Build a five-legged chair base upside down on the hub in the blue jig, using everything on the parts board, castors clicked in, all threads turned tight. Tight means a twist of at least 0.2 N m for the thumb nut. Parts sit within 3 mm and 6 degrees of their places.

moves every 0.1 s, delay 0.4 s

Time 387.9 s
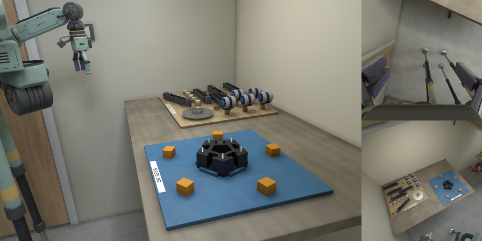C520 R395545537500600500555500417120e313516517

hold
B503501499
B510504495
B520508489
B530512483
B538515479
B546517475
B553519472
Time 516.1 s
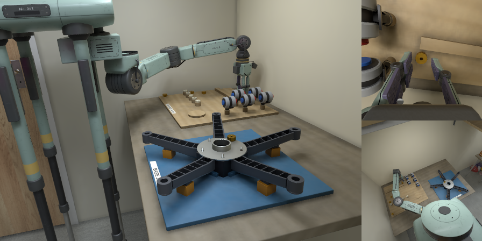C520 R575590586500600500460500591038e486540588

hold
hold
hold
R500500500500500500462
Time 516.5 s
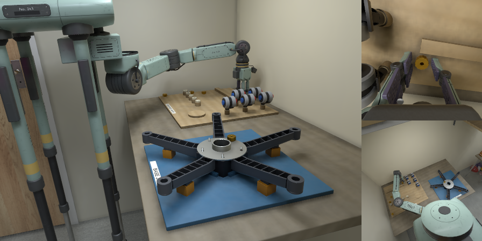C520 R575595586500600499460501591038e485543589

hold
hold
hold
hold
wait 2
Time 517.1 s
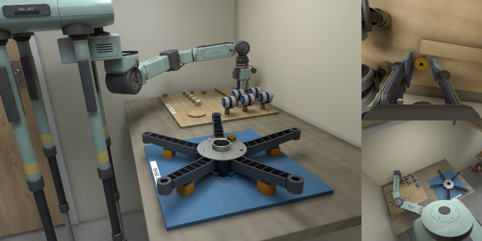C520 R575595586501600499460501591033e485544589

hold
hold
hold
R500498500
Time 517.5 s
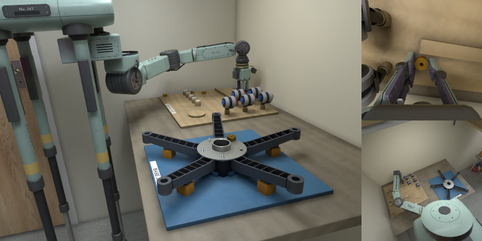C520 R575595586501600499460501591025e485544589

R500496500
R500490499
R500482499e502487498
R498472496
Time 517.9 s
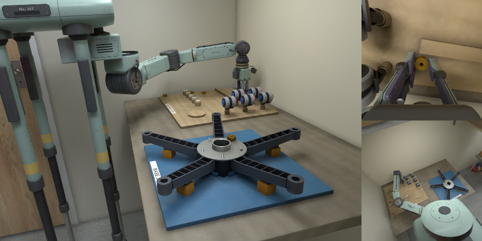C520 R575595586501600499460501591025e485544589

R496463490
R493459480500499500500
R488461469500498501500e495479498
R483469458500497501500e493480499
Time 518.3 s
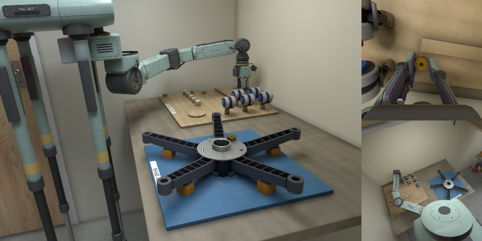C520 R576591586501600499460501591025e485541588

R480477447500497500500e493485500
R478487441499497501500e496489499
R476492438499496501500
R475495437499496501500
